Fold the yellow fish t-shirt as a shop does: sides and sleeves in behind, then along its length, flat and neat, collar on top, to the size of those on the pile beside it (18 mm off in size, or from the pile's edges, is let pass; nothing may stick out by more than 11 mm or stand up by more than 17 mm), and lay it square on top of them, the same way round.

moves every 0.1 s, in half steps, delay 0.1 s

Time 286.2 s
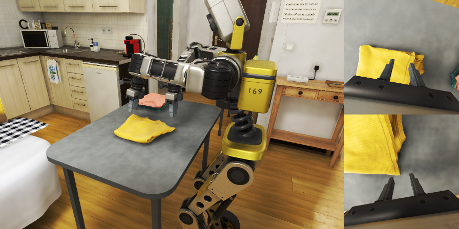C524 R504614506499600498540502592041e533539569 L450614521478598501538508592040e476539454

R495526485 L499524512498500501500
R496526493 L496524506
R498526496 L497524504
R499526498 L499524503
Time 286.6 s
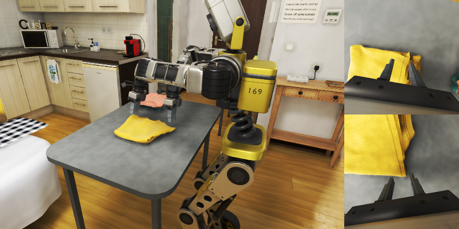C524 R503620502499600497540503592041e530543567 L449619524477597499538510592040e479544458

R499524498 L496524502
R499524498 L496522502
R499522498 L498522501
R499522498 L498520501
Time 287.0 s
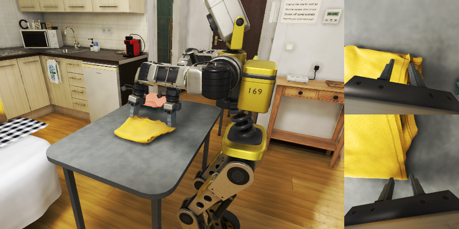C524 R503626502499600497540503592041e530546566 L449624524477597499538509592040e481548459

R499520498 L500520500
R500518500 L500518500500500500497
R500516500 L500516500
R500514500 L500514500
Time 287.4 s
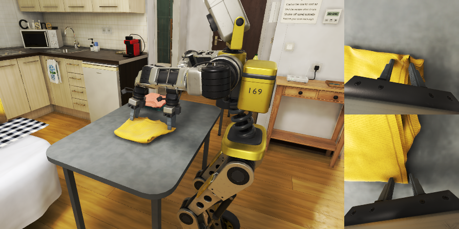C524 R503630502499600497540503592041e529549565 L449628524478597499538510592037e482551460

R500508500
hold
hold
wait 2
R501504502498498501493 L499502503501500502496
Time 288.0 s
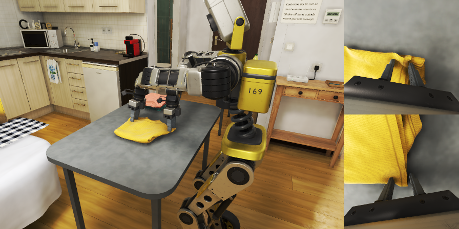C524 R503631502499600497540503592041e529549565 L449629524477597499538509592037e482551460

R499506503498498501487 L499504503501500502490
hold
hold
hold
R501502502500500500492 L500502500498500501493
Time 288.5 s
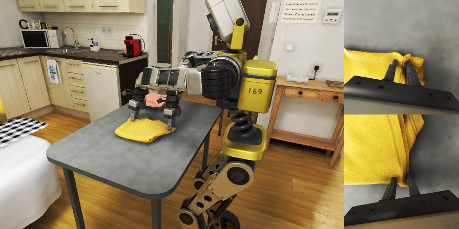C524 R503632502498600496539504592028e530550566 L449630525477597500538509592027e482551460

hold
L500502500500500500500
hold
R500502500502500499494 L498500501500500500495
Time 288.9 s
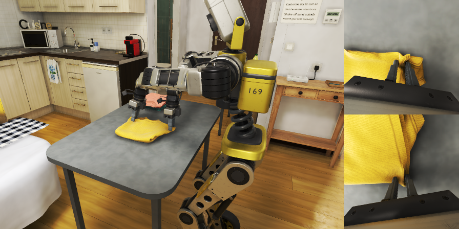C524 R503632502498600496539504592020e530550566 L449630525476597499538510592020e483552460

hold
hold
hold
R501502502500500500495 L500502500500500500494
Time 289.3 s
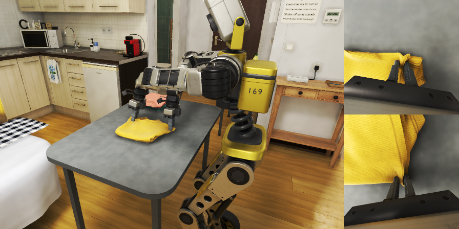C524 R503632502498600497539504592015e530549566 L449630525476597499538510592015e483552461

hold
hold
hold
R500502500499500498495 L500500500500500500495
R500502500499500498495
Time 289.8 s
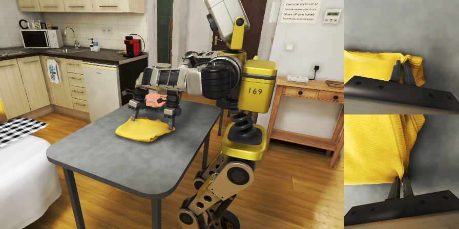C524 R503632502498600496539504592004e530549566 L449630525476597499538510592004e483552461

hold
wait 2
R500502500502500499490 L500502500500500500490
hold
hold
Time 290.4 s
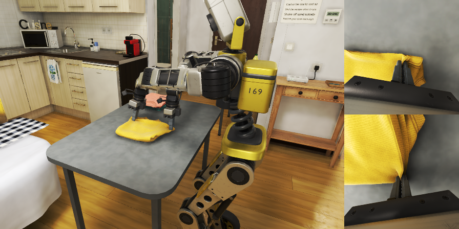C524 R503632502499600497539504592003e530549566 L449630525476597499538510592004e483552461

hold
hold
R499496498 L499494498
R497482495498500501500 L498482496
R496466488496500502500 L495470491
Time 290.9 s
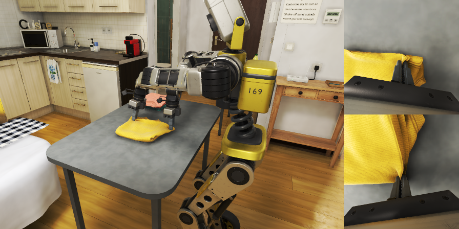C524 R503630502498600496539504592003e530549566 L449628524476597499538510592004e482550460

R495454485496500502500 L493460486
R490448480496500502500 L491454482499500498500
R487450475496500502500 L490456480
R487456475496500502500 L492462479499500498500
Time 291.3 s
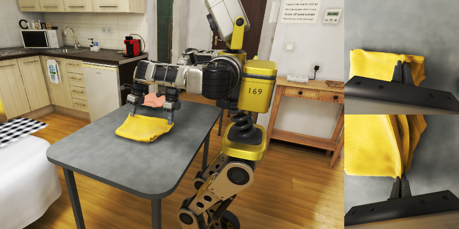C524 R501619497497600493539507592003e528544565 L447619521477597499538510592004e476543455

R488464477 L493468481499500498500
R492476484498500501500 L494478488499500498500
L496492493
hold
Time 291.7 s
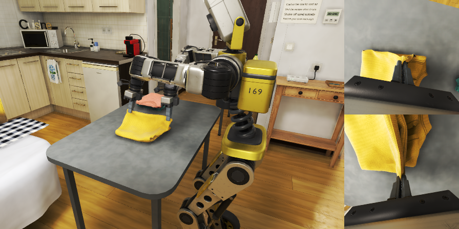C524 R499614494496600492539509592003e527542564 L446614518478598499538510592004e474539451

hold
hold
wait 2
R495488491498500501500e493486495 L496488493
R491474482496500502500e491482491 L492474484e490474485
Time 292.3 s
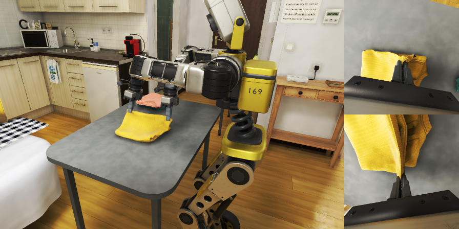C524 R499613494496600492539509592003e526540563 L445613517478597499538510592004e473538451

R489464474496500500500 L490464476499500498500
R487462471496500500500 L488462472
R485460467495500503500 L484460468499500498500
R484458463495500503500 L482458464
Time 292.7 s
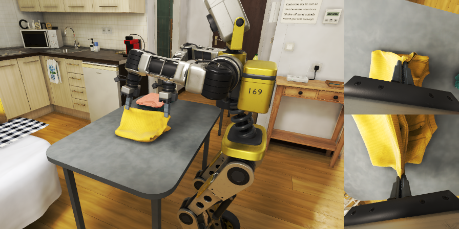C524 R496605487495599488539513591003e523537560 L443605511478598498538510592004e470531445

R481458458495500503500 L482458460499500498500
R478460453493500504500 L482458455498500496500
R476460449491500505500 L476460449
R475462446489500505500 L474462444496500497500
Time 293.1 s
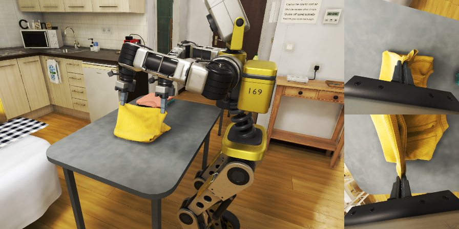C524 R491596477492598483538518591003e519534555 L438596502480598498538510592004e466525435

R471464439488500504500 L471464439
R469466435488500504500 L471466434495500498500
R469472430488500506500 L470472432495498498500
R469480430486500507500 L467482431495498498500
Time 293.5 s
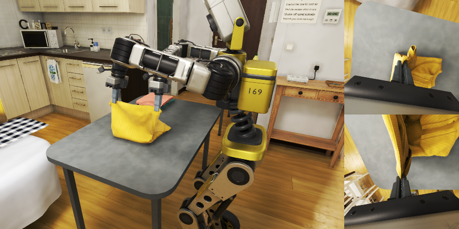C524 R485589463489596475538527589003e513533546 L432589488481598495538512592004e464521423

R468498433485500505500 L467498431495500498500
R468514433483500506500 L467516431492500497500
R468534433481500507500 L468534433492500497500
R469546435479500506500 L471546434492500497500
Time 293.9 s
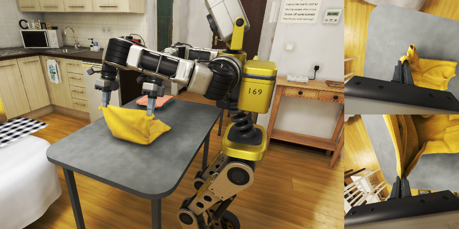C524 R478591449485592464536539585003e509538537 L424591473483598490538516591004e462522414

R472554436480500506500 L472554436492498497500
R472558440481500507500 L471556439493498499500
R473556442483500506500 L473554442493500499500
R475552446485500505500 L474550444494500496500
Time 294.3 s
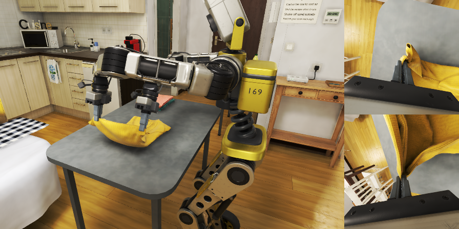C524 R471603435482586452534552578003e507550529 L418603459485598485538520590004e461528408

R475548447488500506500 L475546447495498498500
R477546451489500505500 L477546451495500498500
R480544456488500504500 L479544455495500498500e499516494
R482544460490500503500 L481540458495500498500e500514496
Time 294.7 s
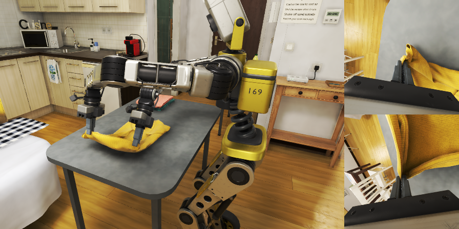C524 R466613424479580444532559574003e507558520 L413614448487597481538523590004e460533405

R484540463491500505500 L484538463
R485536465491500505500 L485536465497500499500
R485534470493500504500 L484532468497500499500
R488530472495500503500 L486530473496498497500
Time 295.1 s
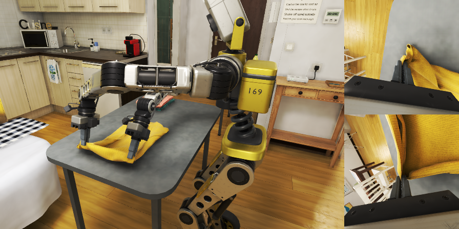C524 R463621417477576440531565570003e509565512 L409621441488597479538524589004e460538404

R490526476495500503500 L490526476
R491522482494500501500 L493520481497500499500
R495512491 L495512489
R498502496
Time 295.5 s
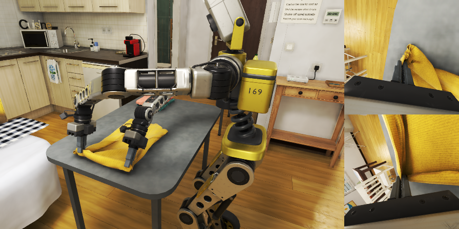C524 R461626413477574437530567568003e510569508 L408626437490597477538525589004e460541405

hold
L500500500
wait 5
R500496500501502502515 L499498498498500501515
R497494499501502502533 L499496494498500501532
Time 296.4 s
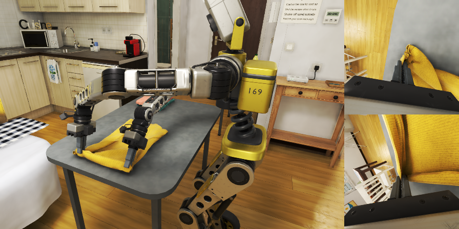C524 R461626413476574437530567568003e510568508 L408626437489597477538526589004e460541405

R497490499 L498494492
R499486498 L495492489
R500484500502500499500 L495482491502500499500
R501484502 L497472495504500500503
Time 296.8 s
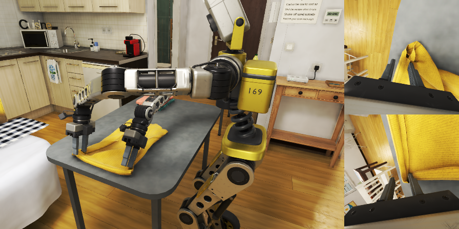C524 R461623412475574438530567568036e509567508 L407624435489596476538526589036e460540403

R503482501502500499500 L498466496504500498500
R502480504504500498500 L497464495504500498500
R501478506 L497462495504500498500
R504478507504500498503 L500464496505502497500
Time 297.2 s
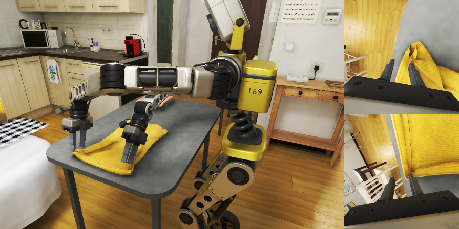C524 R461619413476576439531565569036e508564509 L406617434490597479538523589039e461536399

R505476509504500498500 L502468499505506497500
R505476511504500498500 L503474501504512498500
R505476513504500498500 L504476503504516498500
R507478514505500497504 L506476504504518498500
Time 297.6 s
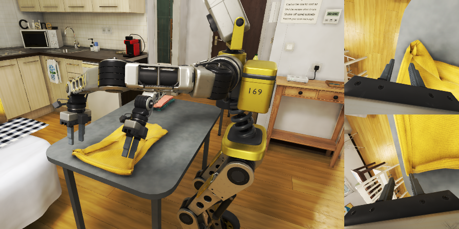C524 R462614415477577441532563571039e507560511 L407610434490598483544520588039e462532395

R507480519506508495500 L511474503504520498500
R508484525506516490504 L513474504503520496500
R511484535507520487500 L516474505504522495500
R516482544508520485504 L519476506505522497500
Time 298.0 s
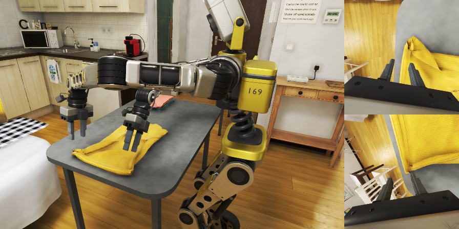C524 R464610420477581446541558571047e506556515 L409604435490599487557516580039e463529391

R518482554508522485500 L521478505505522497500
R520484562508524485504 L523478506505524497500
R522484570510524484500 L526480507505524497500
R522484574510524484505 L528480506505524497500
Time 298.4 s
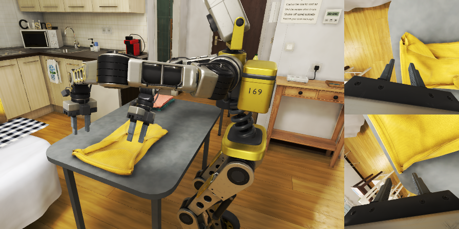C524 R468606432478587455558548565055e506550525 L414600436490599493571512569039e465527385

R523486580510524484500 L530484502504526495500
R523488585510524484504 L532486502504526495500
R523490585509526482500e517474554 L531490500505526497500
R522490583509526482504 L530492498505526497500
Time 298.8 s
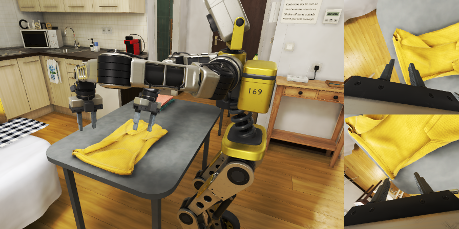C524 R473603450481592465575536556064e510545538 L421596437491600499583508555039e467526379

R519494580511526483500 L530496493504526495500
R515496578511526483504 L530500489503526496500
R511498571508528485500 L533500485501526497500
R507502566507528487500 L538500483499526498500
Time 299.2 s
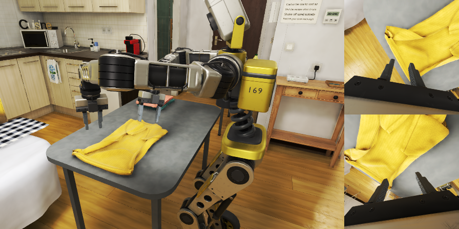C524 R477601467487596476589522541072e514542548 L427595435494600503593505537039e470526373

R503504563508530489500 L541500479499526498500
R501506563507532492505 L544500475498526496500
R498508562507530492500 L547500474496526497500
R497512560507530492503 L551500472497524499500
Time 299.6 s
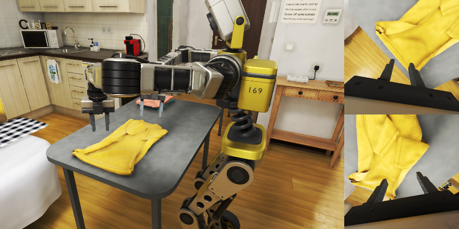C524 R478602481489598483597514520077e518541554 L436595430496600503598504518039e475527366

R495512556505530493500 L553500471499524498500
R492514556506528495500 L552500469498522496500
R490516555506526495500 L552500469498522496500
R490516550505526493504 L553502468497522499500
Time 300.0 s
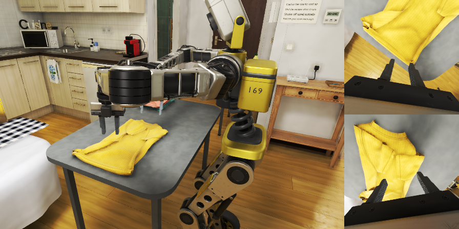C524 R476605494491599489600509499080e522541559 L448595423497600502600503500039e481530357

R491516547505526493500 L554500470497520499500
R490516546506524495500 L553500471498518496500
R487518545506522495500 L548500471498518496500
R487518540504522495504 L546500472499518498500
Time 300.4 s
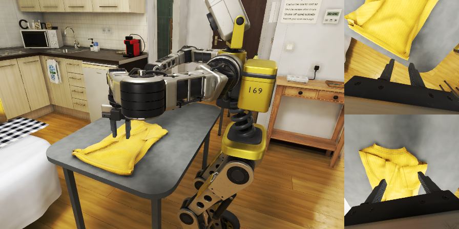C524 R474609504495600495598504480084e524542561 L459595417498600501599502485039e490534349

R490516537504520495500 L545500473499516498500
R489516535504518495500 L543500474499514498500
R489516531503516496500 L537500476499514498500
R489514528503514496500 L536502477497512499500
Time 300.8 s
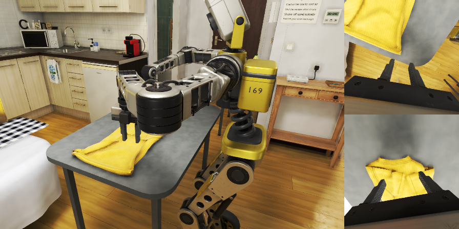C524 R471612512498600498594501466088e525544562 L469595411499600501596501473039e498538343

R490512525503514496500 L533502481497510499500e532522484
R492512520504512498503e498498496 L528500484499510498500e530522485
R495506512 L515500490e518512491
L505500497e504500500
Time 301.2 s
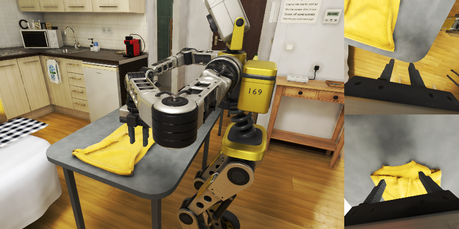C524 R470615517500600500590500457091e524544561 L475595407500600500594500465039e504541340

Le498500501
hold
hold
hold
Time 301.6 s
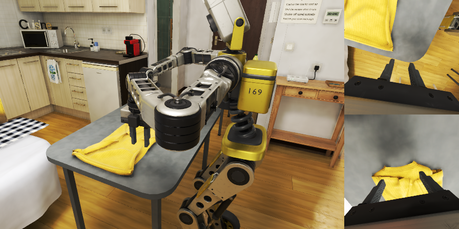C524 R470615517500600500590501457091e524544562 L475595407500600500594500466039e504541340

hold
R500504500 L483508506500502500509
R499508498 L464516514500502500520
R499512498499502498500 L449524519500504500500
R500512500 L444528522500504500514e450476530
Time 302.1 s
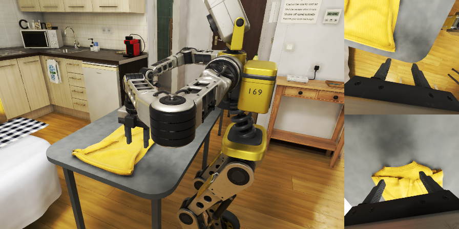C524 R470616517500600500590500457091e524544561 L469599409500600500593500464059e498539344

R500514500 L438532523500504500500e447472536
R499516498500500500497 L432536526500506500516
R499518498500502500500 L430538526501506502500
R498518501 L430542526501506502512
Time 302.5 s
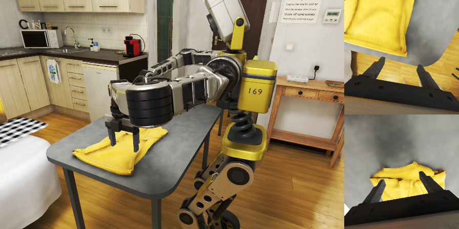C524 R469619517500600500590500456088e524546561 L456605414501600499592499461089e486534352

R500520500500502500500 L433546527501506502500
R500522500 L438548527
R500522500500502500500 L441550526500502500500
R500520500 L442552523500502500504e458508555
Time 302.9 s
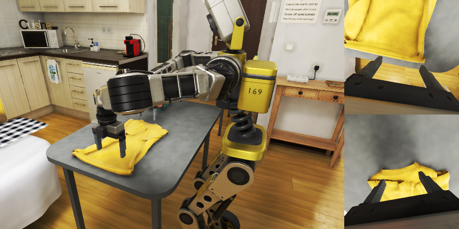C524 R469624517500600500589500455088e523549560 L442615420500600499591500458101e475534364

R499518498500502500500 L452550520e466508549
R499518498 L465544515
R499518498500502500500 L479538508
R500518500 L490530503
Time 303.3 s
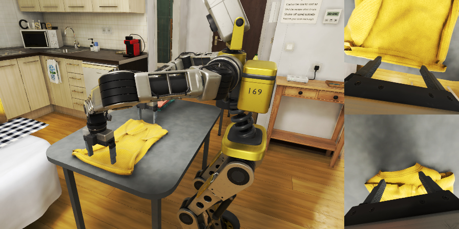C524 R469628517501600500589500454088e523551559 L433626424501600499590499457105e469537373

R498514501 L496522502
R498512501500502500500 L498518501
R500512500 L498514501
R500510500 L500510500
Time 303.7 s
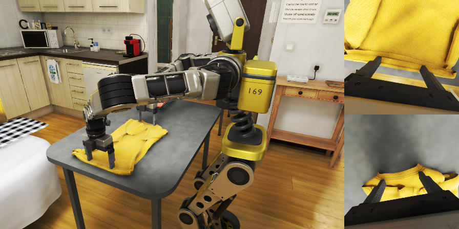C524 R469631517501600500588500453088e523552558 L432631424500600500590500457105e468539375

hold
hold
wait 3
R500502500498500501500
R500504500
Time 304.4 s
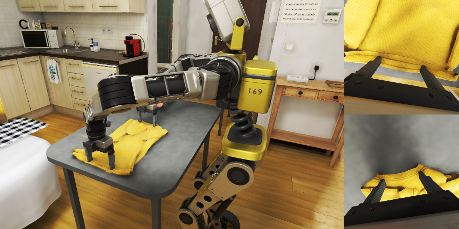C524 R469632517500600500588500453088e523553558 L432631424500600500590500457105e468539375

R502506499
R502506499
hold
R500506500500500500500
hold
R502506504
R504506507
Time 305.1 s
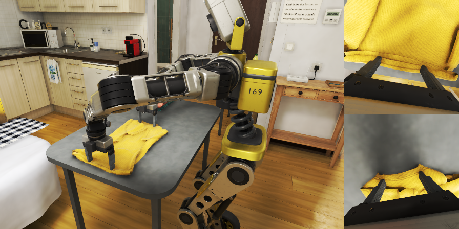C524 R469632517500600499588500453088e523553559 L432631424500600500590500457105e468539375

R506506512
R508506516
R508506521
R509506522
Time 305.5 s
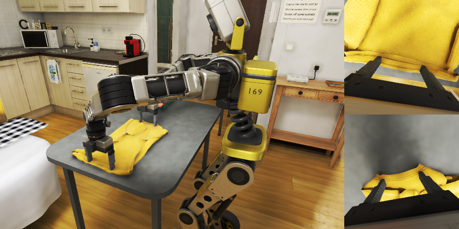C524 R470632519499600499588500453088e525553561 L432631424500600500590500457105e468539375

R510506524
R512506528
R513506529
R514508531
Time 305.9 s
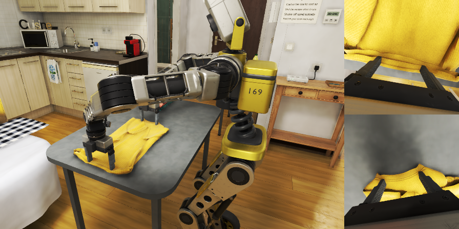C524 R472632524499600499588500453088e528552564 L432631424500600500590500457105e468539375

R515506533
R515506533
R513506534
R513506534
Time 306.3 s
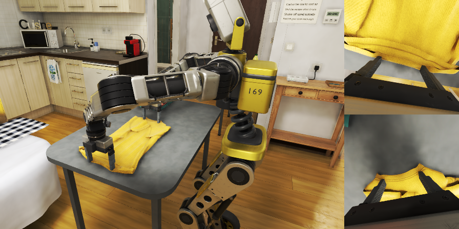C524 R474632530499600499588500453088e532552567 L432632424500600500590500457105e468539375

R514506531
R514506531
R513506529
R512506528
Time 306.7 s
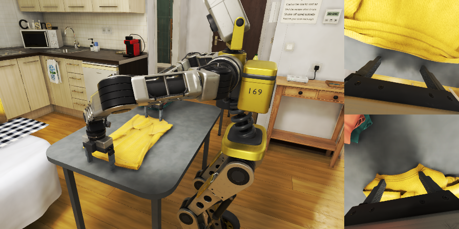C524 R477632536499600499588500453088e536551571 L432632424500600500590500457105e468539375

R513506525
R511508526
R510508524
R511506521
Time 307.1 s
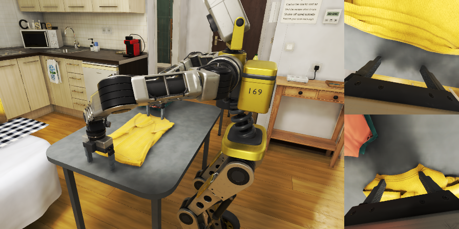C524 R479632541499600499588500453088e539551573 L432632424500600500590500457105e468539375

R510508520
R508506516
R506506512
hold
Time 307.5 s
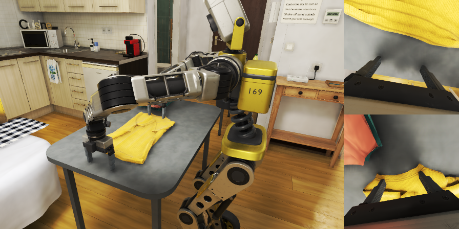C524 R480632544499600499588500453088e541551574 L432632424500600500590500457105e468539375

hold
hold
L504490503
L510480506
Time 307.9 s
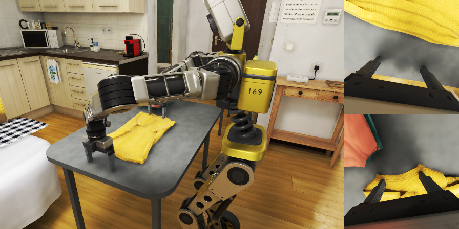C524 R480632545499600499588500453088e541551574 L432631424500600500590500457105e468539374

L514472511
L519468515
L523468522502498499500
L527472527
